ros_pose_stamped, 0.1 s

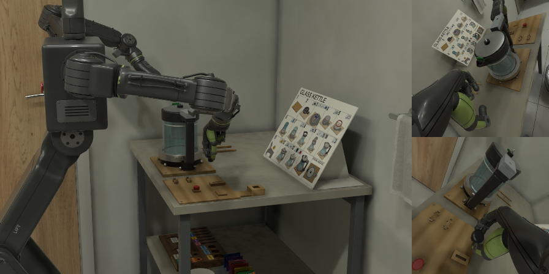R 443 74 95, -1 1 -100, -6 100 1, 22, tips 15 28 124, 24 65 125, 6 65 125, -10 41 57, -21 41 52. L 297 493 223, -1 0 -100, -79 61 1, 20, tips 17 -23 106, 17 -72 107, 6 -44 74, -10 -40 66, -21 -39 60. Base. Camera 2 -1766 623, 22 95 -24, 97 -22 0
right_pose: {position: {x: 0.4434, y: 0.0736, z: 0.0947}, orientation: {x: 0.028, y: -1.000, z: -0.005, w: 0.003}}
right_gripper: {position: 0.0224}
right_thumb: {thumb_x: 0.0149, thumb_y: 0.0277, thumb_z: 0.1241}
right_index: {index_x: 0.0237, index_y: 0.0655, index_z: 0.1253}
right_middle: {middle_x: 0.0063, middle_y: 0.0647, middle_z: 0.1247}
right_ring: {ring_x: -0.0095, ring_y: 0.0409, ring_z: 0.0570}
right_little: {little_x: -0.0213, little_y: 0.0406, little_z: 0.0519}
left_pose: {position: {x: 0.2968, y: 0.4927, z: 0.2228}, orientation: {x: 0.443, y: -0.896, z: -0.002, w: 0.004}}
left_gripper: {position: 0.0203}
left_thumb: {thumb_x: 0.0169, thumb_y: -0.0225, thumb_z: 0.1060}
left_index: {index_x: 0.0169, index_y: -0.0720, index_z: 0.1074}
left_middle: {middle_x: 0.0061, middle_y: -0.0437, middle_z: 0.0741}
left_ring: {ring_x: -0.0097, ring_y: -0.0401, ring_z: 0.0659}
left_little: {little_x: -0.0210, little_y: -0.0387, little_z: 0.0598}
base: {forward: 0.0000, left: 0.0000, turn_left: 0.000}

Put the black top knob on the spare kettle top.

right_pose: {position: {x: 0.4431, y: 0.0738, z: 0.1366}, orientation: {x: 0.028, y: -1.000, z: -0.004, w: 0.004}}
right_gripper: {position: 0.0076}
right_thumb: {thumb_x: 0.0169, thumb_y: 0.0457, thumb_z: 0.1191}
right_index: {index_x: 0.0221, index_y: 0.0547, index_z: 0.1222}
right_middle: {middle_x: 0.0059, middle_y: 0.0571, middle_z: 0.1218}
right_ring: {ring_x: -0.0104, ring_y: 0.0417, ring_z: 0.0562}
right_little: {little_x: -0.0212, little_y: 0.0414, little_z: 0.0511}
left_pose: {position: {x: 0.2968, y: 0.4928, z: 0.2232}, orientation: {x: 0.443, y: -0.896, z: -0.002, w: 0.003}}
left_gripper: {position: 0.0204}
left_thumb: {thumb_x: 0.0170, thumb_y: -0.0225, thumb_z: 0.1060}
left_index: {index_x: 0.0173, index_y: -0.0723, index_z: 0.1080}
left_middle: {middle_x: 0.0061, middle_y: -0.0437, middle_z: 0.0742}
left_ring: {ring_x: -0.0097, ring_y: -0.0401, ring_z: 0.0658}
left_little: {little_x: -0.0207, little_y: -0.0386, little_z: 0.0598}
base: {forward: -0.0001, left: -0.0001, turn_left: 0.000}
